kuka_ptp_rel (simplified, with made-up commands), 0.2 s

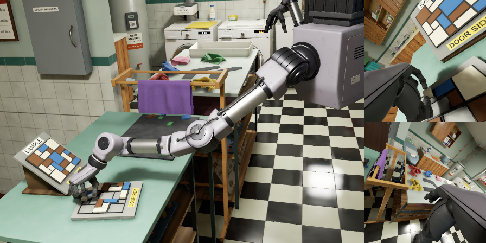R joints 65 23 87 23 -115 -1, 611 -426 402, 0 0 -100, 100 0 0, 96, tips 15 -12 123, 26 105 124, 5 106 125, -16 106 122, -40 102 103. L joints 26 47 45 9 -55 36, 434 808 31, -14 14 -98, -52 -85 -5, 8, tips 16 -29 109, 22 -59 110, 5 -45 63, -12 -43 56, -28 -41 51. Torso joints 789. Base. Camera -703 1204 783, 74 -55 -39, -62 -78 -7

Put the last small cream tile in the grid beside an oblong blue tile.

L: PTP_REL {A1 0.79, A2 -0.64, A3 -1.44, A4 -0.91, A5 0.35, A6 -0.48}
L: GRIP(0.0)
